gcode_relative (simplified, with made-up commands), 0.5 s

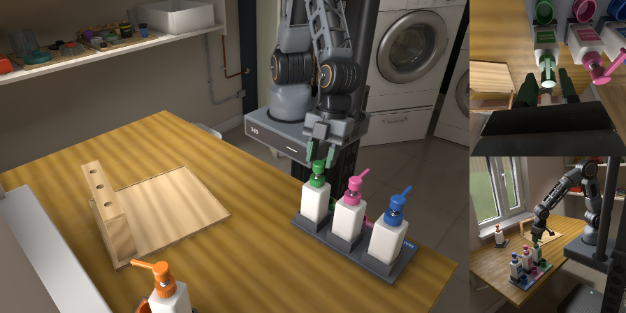R 301 315 209, 24 6 -97, -22 98 0, 38. Base. Camera 849 693 647, -51 -66 -55, -77 64 -5

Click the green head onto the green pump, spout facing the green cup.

G91 G1 X-50.3 Y-50.1 Z59.8 A-2.7 B11.9 C-0.3 S77.7
